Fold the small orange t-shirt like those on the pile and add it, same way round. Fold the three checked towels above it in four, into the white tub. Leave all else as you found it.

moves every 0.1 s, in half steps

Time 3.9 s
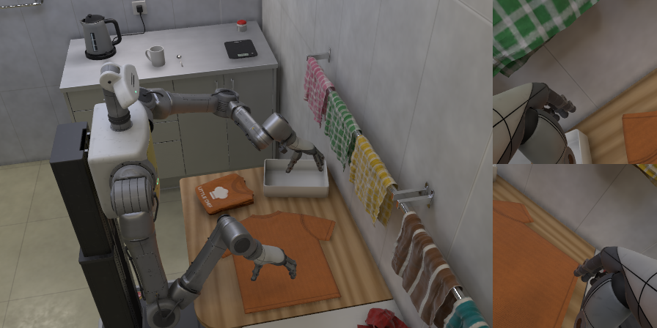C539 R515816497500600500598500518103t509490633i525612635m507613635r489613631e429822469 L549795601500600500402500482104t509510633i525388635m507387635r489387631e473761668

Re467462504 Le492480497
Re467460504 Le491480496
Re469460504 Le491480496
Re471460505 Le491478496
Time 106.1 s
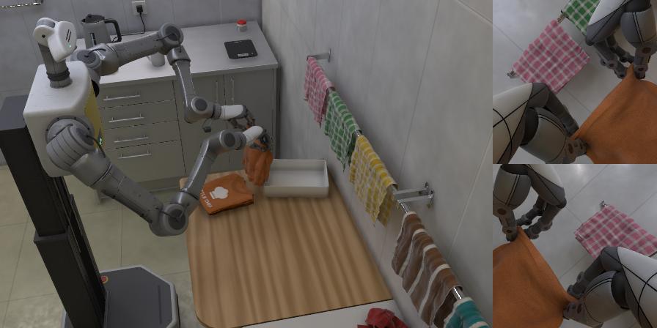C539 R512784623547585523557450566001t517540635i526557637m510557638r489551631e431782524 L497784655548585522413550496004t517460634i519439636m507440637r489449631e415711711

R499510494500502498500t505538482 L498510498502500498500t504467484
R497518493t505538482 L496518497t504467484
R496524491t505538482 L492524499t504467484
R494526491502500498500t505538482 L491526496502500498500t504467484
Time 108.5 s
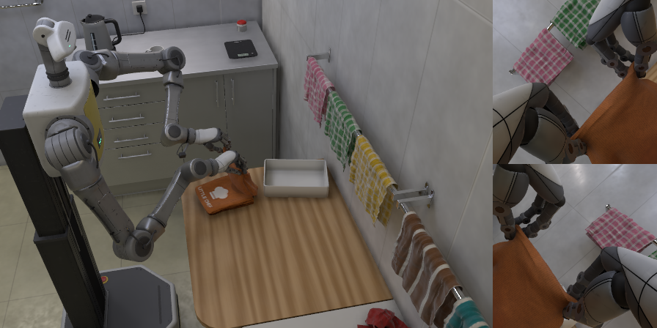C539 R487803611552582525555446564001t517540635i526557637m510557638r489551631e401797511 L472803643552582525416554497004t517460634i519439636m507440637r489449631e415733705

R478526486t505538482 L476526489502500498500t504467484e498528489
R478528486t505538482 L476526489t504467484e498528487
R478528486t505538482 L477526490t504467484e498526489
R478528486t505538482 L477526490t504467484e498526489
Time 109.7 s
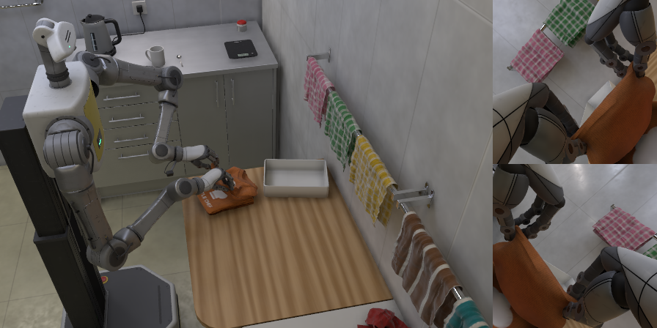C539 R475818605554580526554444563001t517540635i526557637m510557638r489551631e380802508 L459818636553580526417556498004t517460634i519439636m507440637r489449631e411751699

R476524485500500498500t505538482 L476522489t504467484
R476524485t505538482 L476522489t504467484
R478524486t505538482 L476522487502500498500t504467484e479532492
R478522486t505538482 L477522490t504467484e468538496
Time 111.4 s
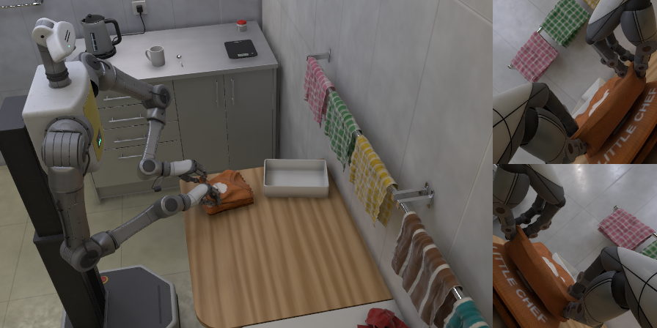C539 R462831599556579527552442563001t517540635i526557637m510557638r489551631e358803510 L446831630555579527418558499004t517460634i519439636m507440637r489449631e397769695

R497504495501500496500t505538482 L494504497501500496500t504467484e488510498
R495506495503500494500t505538482 L492508497503500494500t504467484e480516496
R491508494503498494500t505538482 L492508497503502494500t504467484e478518496
R491510494503498494500t505538482 L492508499503502494500t504467484e480516498
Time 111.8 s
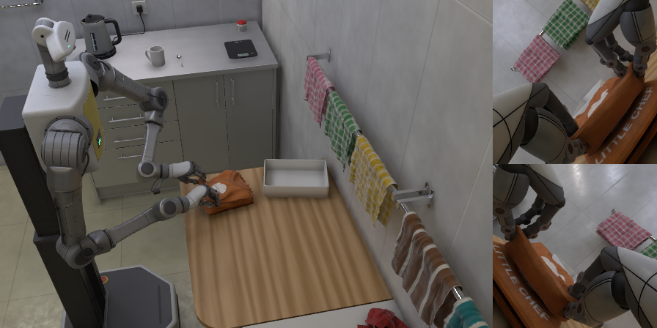C539 R461832598558576528549439562001t517540635i526557637m510557638r489551631e354802514 L445832630558576528421561500004t517460634i519439636m507440637r489449631e394772694

R493510495503500494500t505538482 L492508499503500494500t504467484
R495508495503500494500t505538482 L492508499503500494500t504467484
R495504495t505538482 Lt504467484
R497502495t505538482 Lt504467484
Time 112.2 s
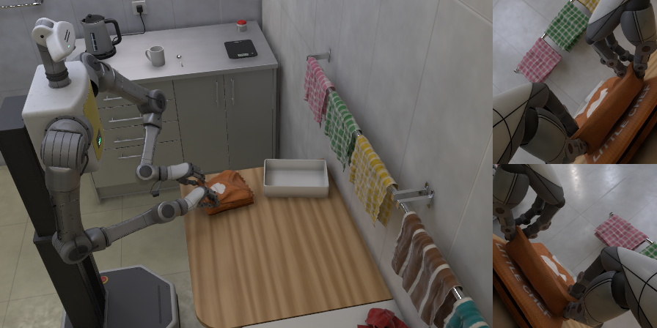C539 R460833598561574529548437561001t517540635i526558637m510557638r489551631e349802518 L445834630560574529422563500004t517460634i519439636m507440637r489449631e392774693

Rt505538482 Lt504467484
Rt505538482 Lt504467484
Rt505538482 Lt504467485m498513494
R497498495t503529487i496484493m496491494r500505501 L498496498t502476489i503515493m499508495r500494501
R495496495t500505496i499503498m498507498r500512501 L498494498t499497497i504499499m500494498r500481502
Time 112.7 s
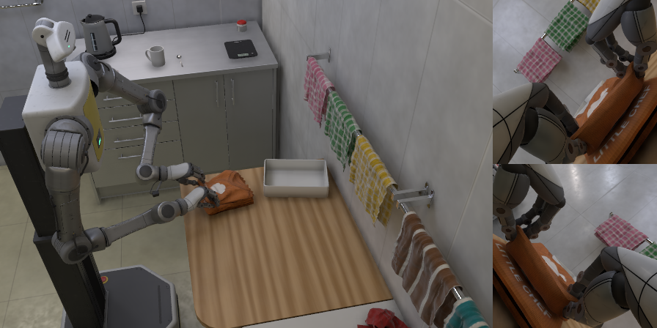C539 R460833598561574529548437561001t517542635i526559637m508558637r489554631e349802518 L445833630560574529422563500005t517459634i521438636m507439637r489445632e392774693

R493496495t497484499i500519499m499522500r500523501 L497494495t497516500i505484500m500485499r500470502
R493494495t496477500i500519499m499518499r500524500 L495494495t496522501i503483500m499482499r500479500e487506502
R493494495t496476500i499520498m498514498 L493492495t496522501i502482499m499483499r500492498e481510505
R492494497t498490500i499509499m499507498r500509499 L491494496t498509500i501492499m500492499r500496498e479510504
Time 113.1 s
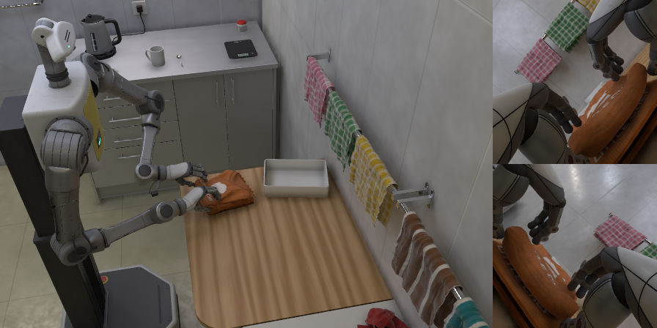C539 R459832597561574529548437561044t513519634i525581635m506578635r489580632e348802516 L444832629560574529422563500046t513481634i525418635m506419635r488422632e390775694

R492494497t500498500i499502500m500504500 L492494497t500501500i500498500m500498500r500497499e487506502
R492494497t500502500 L492494497
R493494495 L492494497
R493494495 L492494497i500501500
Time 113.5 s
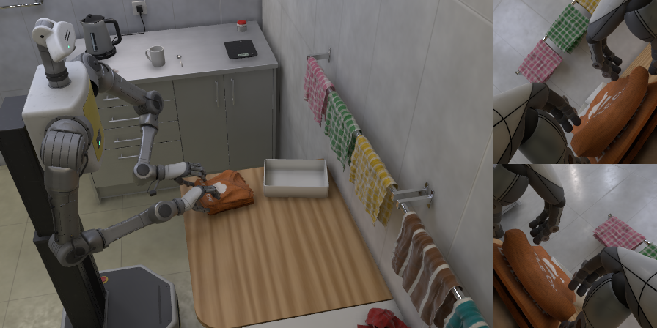C539 R458831596561574529548437561045t514520634i525581636m507581636r489582631e347802515 L442831628560574529422563501045t514480634i525418635m506419635r488418631e388776694

R492494497 L493494495
R492494497 L493494495e486506501
R492494497 L493494495e479510502
R492494497 L492494497e479510502
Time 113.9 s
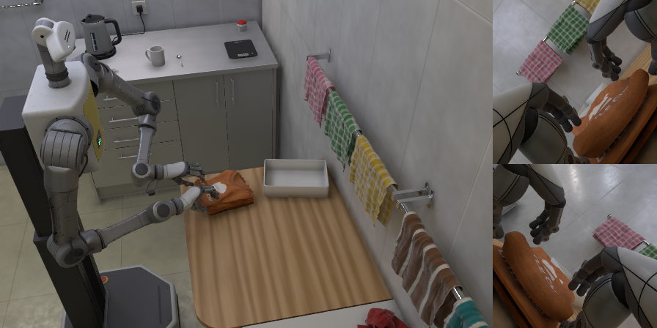C539 R456830596560574529548437561045t514520634i525581636m507581636r489582631e346801514 L441830628560574529422563501045t514480634i525419635m506419635r488418631e386777694

R494496497 L494496497e487506502
hold
L498498498
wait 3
R496498497
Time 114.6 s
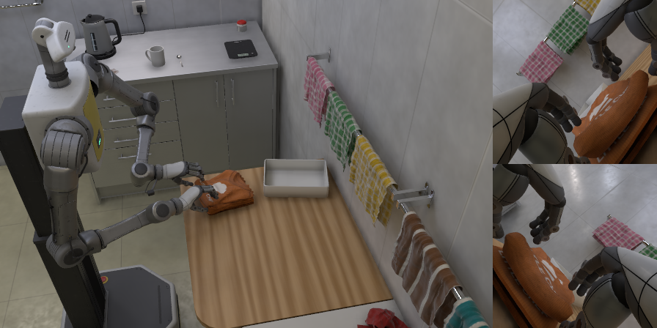C539 R456830596561574529548437561045t514520634i525581636m507581636r489582631e346801513 L441830628560574529422563501045t514480634i525419635m506419635r488418631e384778694

L498498498
hold
hold
R491494494500500502500 L491492494
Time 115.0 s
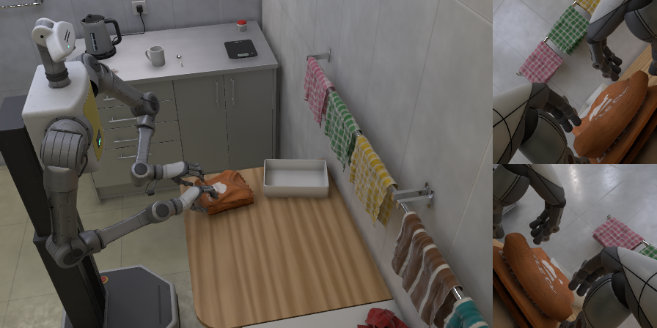C539 R456830595560574529548437561045t514520634i525581636m507581636r489582631e346801513 L441830627560574529422563501045t514480634i525419635m506419635r488418631e384778694

R483486493499500504500 L481486492500500502500
R476478487497500506500 L474480489499500504500e477508504
R475472483497500506500 L471474491499500506500e464510506
R486466477 L477468494497500504500e470506509
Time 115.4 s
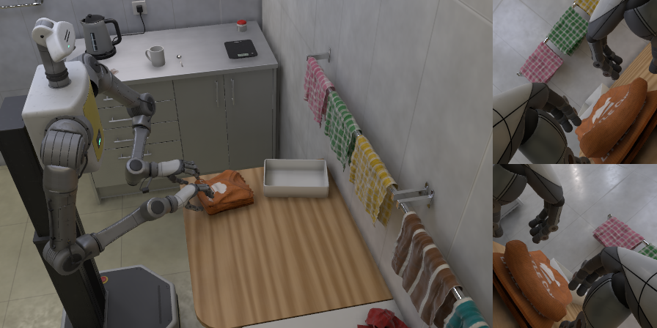C539 R451826593557577528550440562044t514520634i525581636m507581636r489582631e347800505 L435825626558577528420560500045t514480634i525419635m506419635r488418631e380780695

R502464470500500502500 L484464497498500502500e474504509
R513462462499500504500 L489462502500500502500e472504511
R519464453 L491464504500500502500
R520464449498500502500 L493464507500500502500
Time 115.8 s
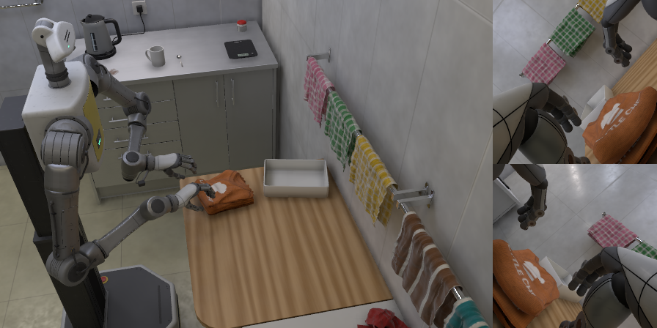C539 R454818584556578528551441562044t514520634i525581636m507581636r489582631e354798492 L433818626557578527419559500045t514480634i525419635m506419635r488418631e375780697

R520464445498500502500e545478431 L495464507
R522464447e547474433 L494466509498500502500
R523468451500500502500 L496468509498500502500
R525468454 L498470512500500502500
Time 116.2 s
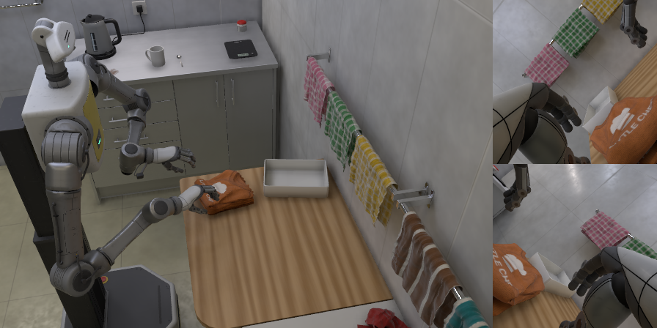C539 R458812575555579527552442563044t514520634i525581636m507581636r489582631e363793478 L433812628555579526418558499045t514480634i525419635m506419635r488418631e374778700

R525470454498502502500 L497470516500500502500
R528470456498502502500 L499470518
R530470457498500502500 L500470520500500502500
R532472457500500502500 L502472523500500502500e504476521
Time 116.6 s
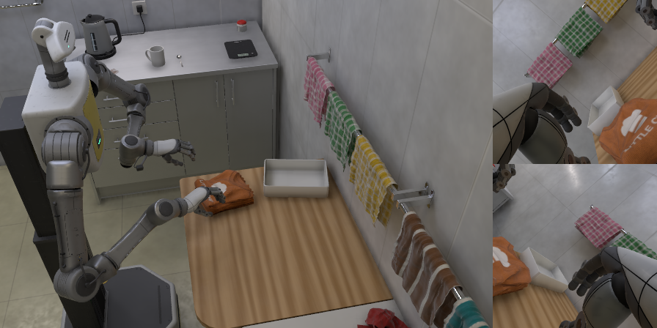C539 R465805564554580526553444564044t514520634i525581636m507581636r489582631e371787468 L433805632554580526417556499045t514480634i525419635m506419635r488418631e374774704

R534472458500500502500 L502474523e504474523
R536474458 L502474525500498502500e502474525
R536474458498500502500 L501474527e499474526
R533478463 L504478525498500502500
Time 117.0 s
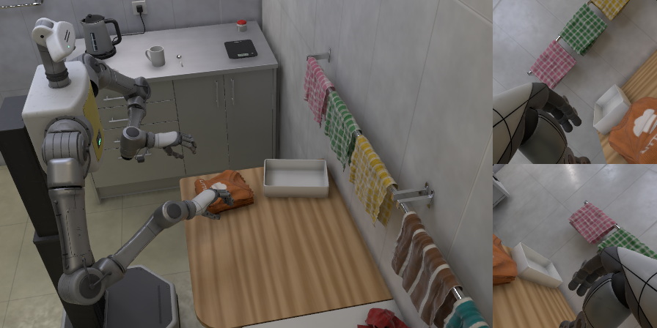C539 R473800555552581525554445564044t514520634i525581636m507581636r489582631e379779459 L434800637552581526416555498045t514480634i525419635m506419635r488418631e374769709

R532480469498500502500 L504482523
R525486476 L503486519
R515490483 L501490514
R506494491
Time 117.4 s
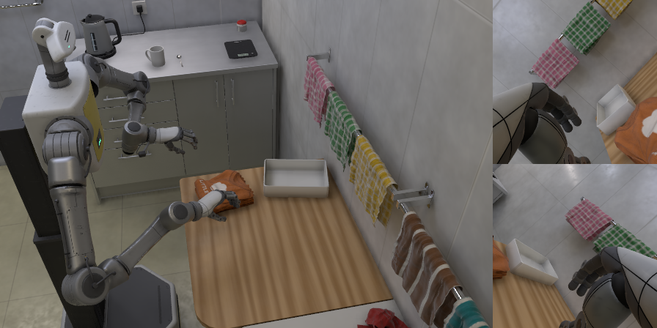C539 R478798551551582525554446564044t514520634i525581636m507581636r489582631e384773454 L435798641552582525416554498045t514480634i525419635m506419635r488418631e373764714

hold
L498498502500500502500
hold
hold
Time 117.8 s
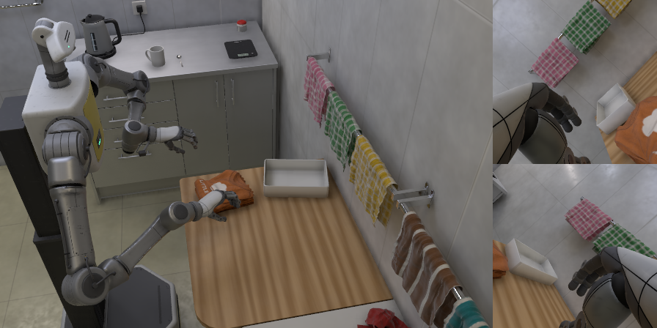C539 R478798551552582525554446564044t514520634i525581636m507581636r489582631e384773454 L435798641551582525416554498045t514480634i525419635m506419635r488418631e373764714

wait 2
R498498500t500503500i500504500m500501500
Rt504522500i502524498m500513502r500505501
Rt509550492i503545490m500537502r499522501
Rt514570475i503560476m499562490r496544495
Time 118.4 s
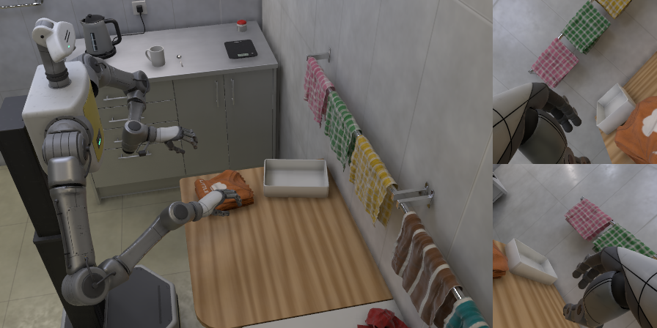C539 R478798551552582525554446564043t517542634i526606634m507598639r488590632e384773454 L435798641552582525416554498045t514480634i525419635m506419635r488418631e373764714

Rt513562467i502544476m498562477r494557482
Rt508535476i501523483m498540478r494543480
Rt503512490i500509492
Rt501505495i500506494m500508492r498511491
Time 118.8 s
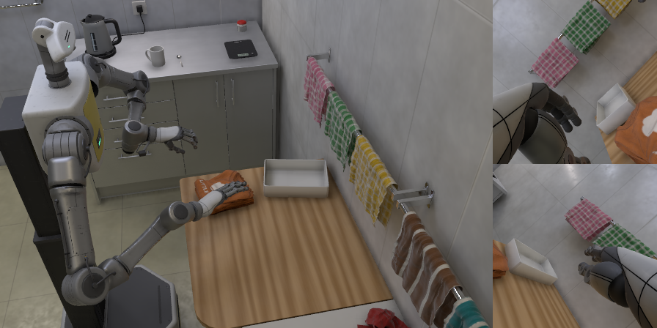C539 R478798551552582525554446564039t529601605i528653608m505660616r482649613e384773454 L435798641552582525416554498045t514480634i525419635m506419635r488418631e373764714

Rm500506494r499508493
R497500504500498502500i500500499r500506494
R495500507499496504500i500499500
R491502515501490504500i501503496r500501498
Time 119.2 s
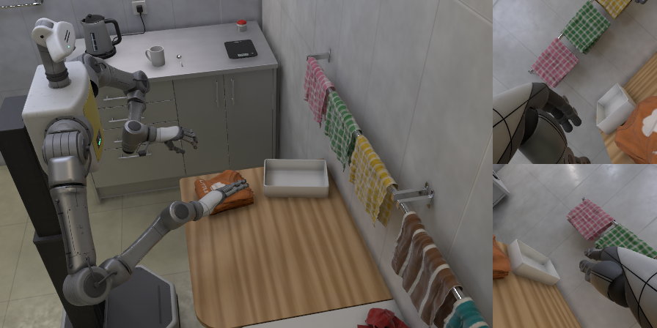C539 R478798552550583526554447566037t530604601i528650611m505666610r481656606e386772454 L435798641552582525416554498045t514480634i525419635m506419635r488418631e373764714

R489504524501484506500
R486506532499478508500
R485510536499474508500i500504495
R483512539500474510500
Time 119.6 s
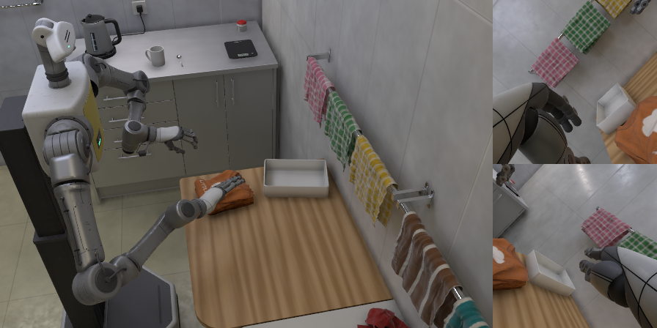C539 R475800558542585532547450573038t530604601i529651609m505666610r481656605e394766451 L435798641552582525416554498045t514480634i525419635m506419635r488418631e373764714

R482512541500472510500
R480514543500472510500
R482516541500472512500
R482518541500472512500
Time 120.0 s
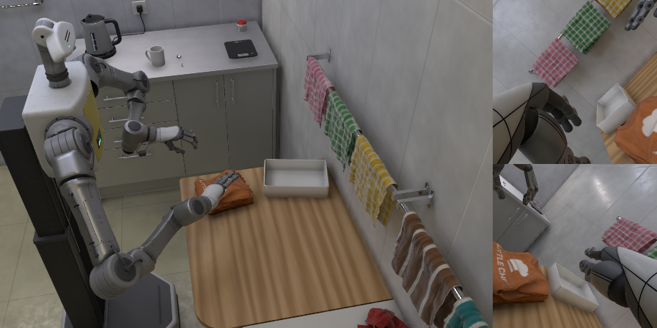C539 R471804568527588539533454582038t530604601i528652609m505666610r481656605e408759451 L435798641552582525416554498045t514480634i525419635m506419635r488418631e373764714

R482518543500472512500
R479520545500472510500
R479518545500472510500
R479520545498474510500
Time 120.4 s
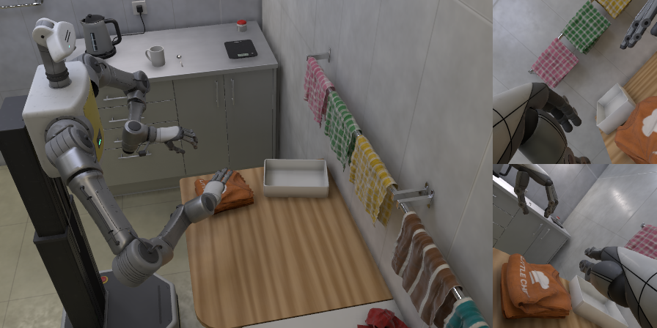C539 R467808577514589542521455587038t530604601i528652609m505666610r481656605e423751456 L435798641552582525416554498045t514480634i525419635m506419635r488418631e373764714

R479520549499472508500
R476524553497472506500
R475524556493472503500
R472526562494472501500
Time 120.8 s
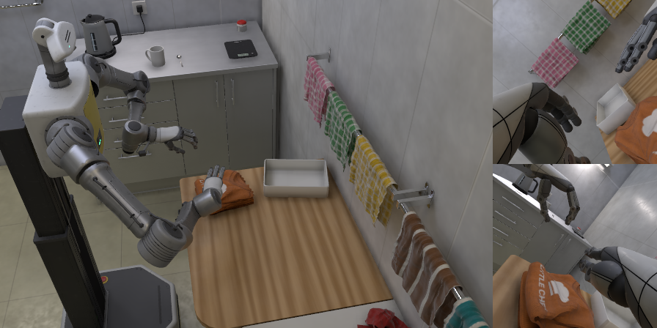C539 R462814587503591542505458591038t530604601i528652609m505666610r481656605e439744467 L435798641551582525416554498045t514480634i525419635m506419635r488418631e373764714

R470528564494470499500
R471532560494472501500
R473532556492472501500
R477536549494472501500
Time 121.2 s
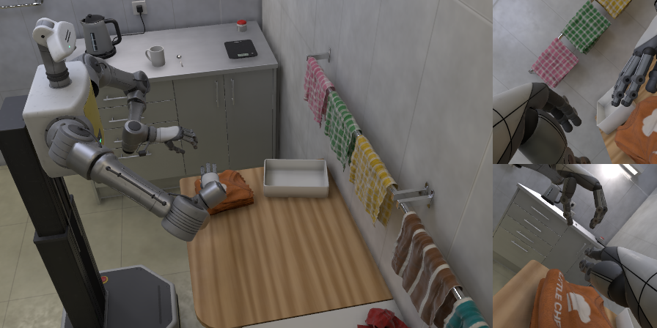C539 R455822601494593536484463592038t530604601i528652609m505666610r481656605e453739485 L435798641551582525416554498045t514480634i525419635m506419635r488418631e373764714

R481538537494472499500
R485544524494476499500
R492548513496486499500
R493552505
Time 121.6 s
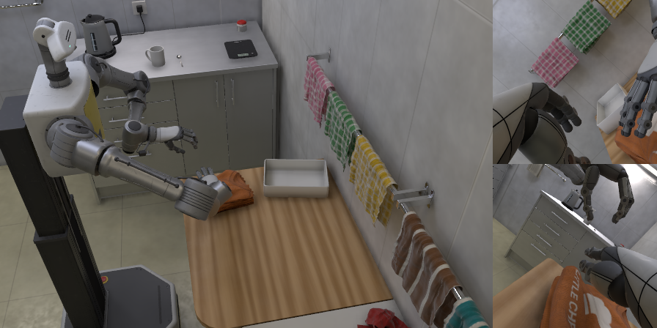C539 R453832606489594532471466589038t530604601i528652609m505666610r481656605e460737501 L435798641551582525416554498045t514480634i525419635m506419635r488418631e373764714

R494554501
R496546499
R498534500
R498522500
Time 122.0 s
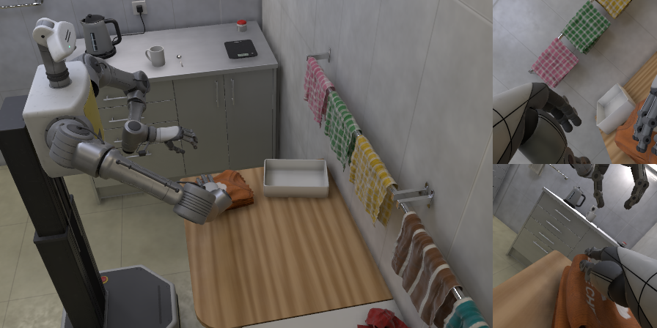C539 R453841606489594532471466589038t530604601i528652609m505666610r481656605e457744504 L435798641551582525416554498045t514480634i525419635m506419635r488418631e373764714

hold
hold
hold
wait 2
R498502498
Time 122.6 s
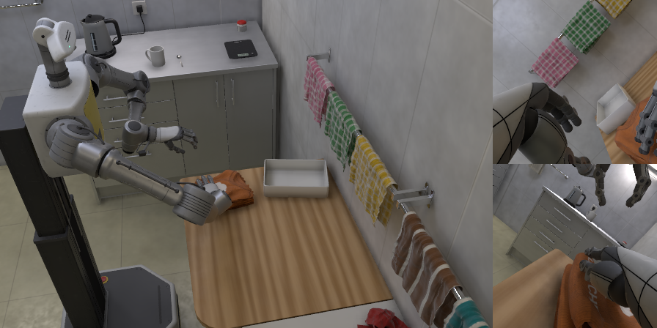C539 R453842606489594532471466589038t530604601i528652609m505666610r481656605e457745504 L435798641552582525416554498045t514480634i525419635m506419635r488418631e373764714

R498506498
R498510500
R498510500
R498510498
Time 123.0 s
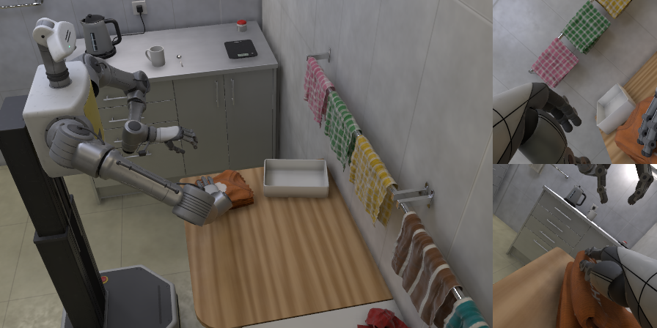C539 R453844606489594532471466589038t530604601i528652609m505666610r481656605e457747505 L435798641552582525416554498045t514480634i525419635m506419635r488418631e373764714

R498508498500498500500
R498510498
R498510498
R496510497
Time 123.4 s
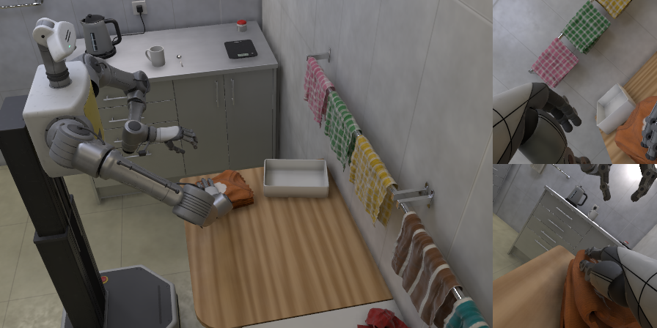C539 R453846606489594532470466589038t530604601i528652609m505666610r481656605e456748506 L435798641552582525416554498045t514480634i525419635m506419635r488418631e373764714

R498508500i500499500
R498508500i501503496
R498510498
R498510498
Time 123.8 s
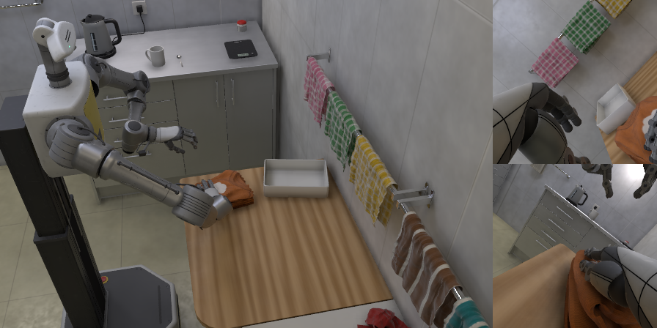C539 R453848606489594532470466589038t530604601i529651609m505666610r481656605e456749507 L435798641552582525416554498045t514480634i525419635m506419635r488418631e373764714

R498508498
hold
hold
R500500500i500499500
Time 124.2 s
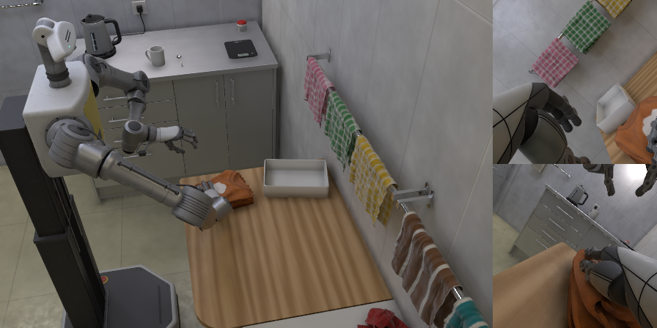C539 R453849606489594532470466589038t530605601i529652609m505666610r481656605e455750507 L435798641552582525416554498045t514480634i525419635m506419635r488418631e373764714

Ri500503496
hold
R498498498i500505493
R498490498
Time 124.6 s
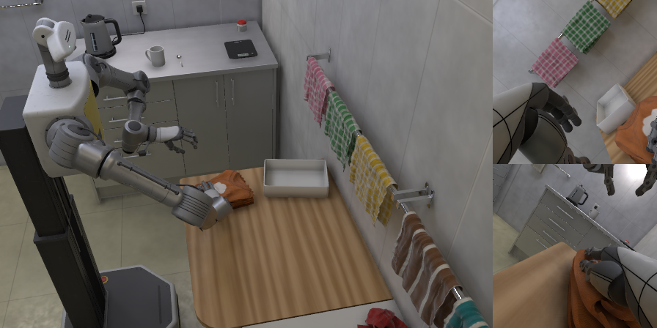C539 R453849606489594532470466589038t530605601i529652609m505666610r481656605e455750507 L435798641552582525416554498045t514480634i525419635m506419635r488418631e373764714

R498478498
R498464500i500499500
R496452499502500498500i500503496
R498442500
